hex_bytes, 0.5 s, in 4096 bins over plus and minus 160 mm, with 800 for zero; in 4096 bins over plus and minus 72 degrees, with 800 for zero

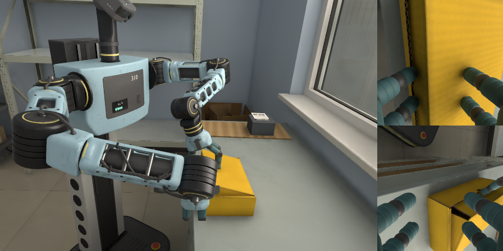R 27 429 539, 0 74 67, -1 -67 74, 50, tips 19 -33 131, 19 33 131, -19 33 131, -19 -33 131. L 82 451 737, 38 92 1, 92 -38 2, 47, tips 19 31 131, 19 -32 131, -19 -32 131, -19 31 131. Base. Camera 1331, 1 38 92, 100 -3 0

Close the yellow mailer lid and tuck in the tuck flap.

7FC8018028008008008CD8008008008008008008008008008008008008087B3889A9780B7F98D380A80C80080080080080080080080081D7FE800800800
